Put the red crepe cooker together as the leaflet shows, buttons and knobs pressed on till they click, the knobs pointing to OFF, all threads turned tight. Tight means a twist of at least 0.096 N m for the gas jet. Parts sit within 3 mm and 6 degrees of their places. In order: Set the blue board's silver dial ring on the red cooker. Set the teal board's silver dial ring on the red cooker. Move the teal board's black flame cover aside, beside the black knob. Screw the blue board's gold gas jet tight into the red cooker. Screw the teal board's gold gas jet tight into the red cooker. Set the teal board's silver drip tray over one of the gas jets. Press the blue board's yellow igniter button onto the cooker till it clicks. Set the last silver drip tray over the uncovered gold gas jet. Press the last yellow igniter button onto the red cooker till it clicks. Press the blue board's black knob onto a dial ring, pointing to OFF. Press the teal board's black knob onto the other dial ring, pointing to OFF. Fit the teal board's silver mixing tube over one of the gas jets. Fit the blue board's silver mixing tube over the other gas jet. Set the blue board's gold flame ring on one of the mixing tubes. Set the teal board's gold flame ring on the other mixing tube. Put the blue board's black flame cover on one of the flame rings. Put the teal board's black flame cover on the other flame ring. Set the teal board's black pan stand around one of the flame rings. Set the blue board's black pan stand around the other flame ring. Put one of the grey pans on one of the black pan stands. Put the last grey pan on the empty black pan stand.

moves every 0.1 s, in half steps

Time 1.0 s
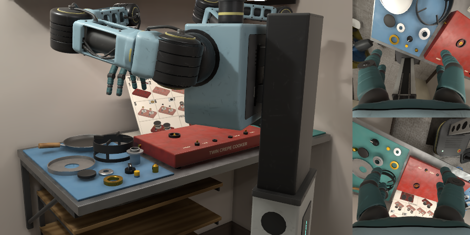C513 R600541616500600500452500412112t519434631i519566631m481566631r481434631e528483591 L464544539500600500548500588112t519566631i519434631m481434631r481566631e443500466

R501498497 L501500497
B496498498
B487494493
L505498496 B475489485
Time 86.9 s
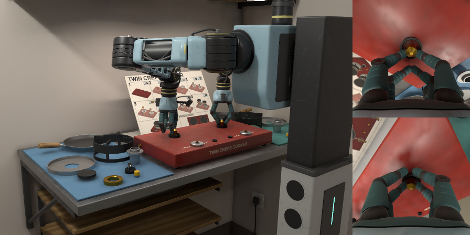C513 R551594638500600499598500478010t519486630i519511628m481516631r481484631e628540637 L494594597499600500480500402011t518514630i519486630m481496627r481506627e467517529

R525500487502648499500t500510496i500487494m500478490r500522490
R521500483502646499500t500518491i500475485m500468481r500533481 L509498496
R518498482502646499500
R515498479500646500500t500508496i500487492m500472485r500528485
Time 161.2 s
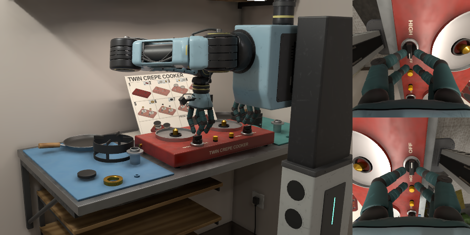C513 R569583605499600500558500419024t519480631i519520632m481517631r481482631e637538637 L522586572500600500444500583014t519513631i519483631m481488631r481512630e465518524

R554462562m500522501r500479501 L438486482500532500500t500525500i500476500m500475500r500525501
R570478581502498499500m500516500 L424494479500544500500i500481500m500477500
R582492594 L411500474498556501500
R587500600502498499500t500498500 L402502472498564501500
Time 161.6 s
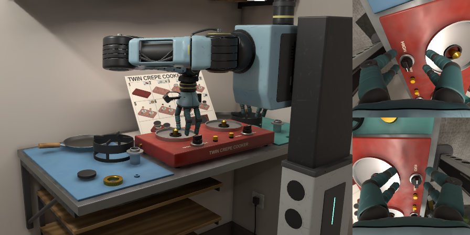C513 R580580619499600500559500420056t519464631i519536631m481536631r481464632e653529634 L510584569500600500467500594057t519537631i519464631m481465631r481535631e462516512

R588502602502498499500 L395504470501568502500
R588504602 L392504469501570502500
R588506602501498497500 L389506468501572502500
R588510602501496497500 L392508469500572500500
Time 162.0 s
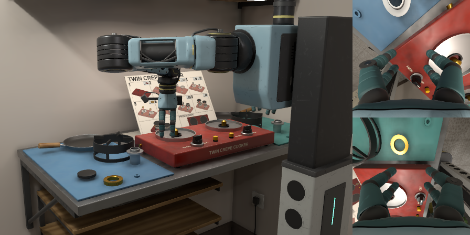C513 R595581636500600499560500420057t519463631i519536631m481537631r481464631e669520625 L492585564500600500506500600058t519537631i519463631m481463631r481536631e462516497

R588516602 L393510471500570500500
R585522601 L397514471501568502500
R584530597502498499500 L406516472501560502500
R580538593 L418518475499552503500
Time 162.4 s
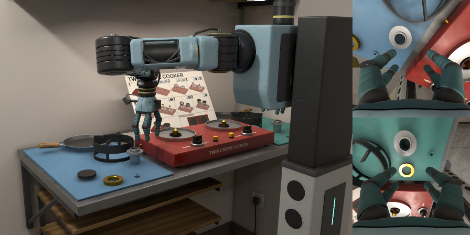C513 R608585653500600499562500421057t519463631i519536631m481537631r481464631e675514619 L476588560501600500542500591058t519537631i519463631m481463631r481536631e463516486

R569540577 L431520479499536503500
R555538559 L443520483501522502500
R534526536 L462514487501512502500
hold
